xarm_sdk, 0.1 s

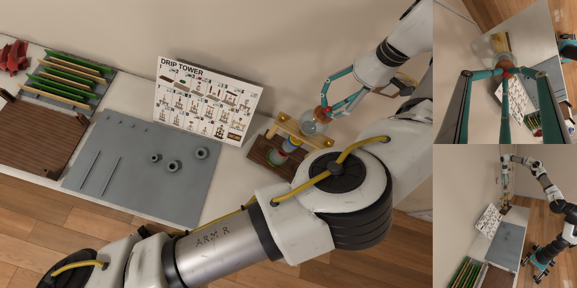R -39 -880 460, 1 3 -100, 47 88 4, 14, tips 0 -11 199, 12 8 199, -12 8 199. Base. Camera -25 -374 1001, 20 -33 -92, -69 -72 10
arm.set_servo_cartesian([-39.4, -879.8, 460.1, 178.0, -0.1, 152.0])
arm.set_gripper_position(68)
arm.move_thumb(0.0, -11.3, 198.6)
arm.move_index(11.7, 7.9, 199.2)
arm.move_middle(-12.0, 8.3, 198.9)
base.move(0.0, 0.0, 0.0)

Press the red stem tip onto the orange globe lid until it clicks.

arm.set_servo_cartesian([-39.4, -880.3, 452.1, 177.9, -0.2, 152.1])
arm.set_gripper_position(0)
arm.move_thumb(0.0, 1.9, 194.2)
arm.move_index(-13.2, -3.3, 188.3)
arm.move_middle(12.8, -2.9, 188.1)
base.move(0.0, -0.2, 0.0)
